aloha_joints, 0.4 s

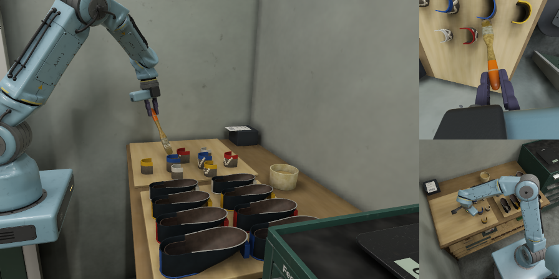R joints 3 30 53 105 -58 66 118, 477 257 210, 17 -4 -98, -92 -36 -14, 16. Torso joints 467. Camera 357 -820 416, 29 92 -28, 96 -29 3
[0.059, 0.522, 0.920, 1.839, -1.004, 1.155, 2.057, 0.22, 0.467]

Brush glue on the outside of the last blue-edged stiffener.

[0.128, 0.523, 0.961, 1.930, -1.000, 1.079, 1.900, 0.00, 0.467]
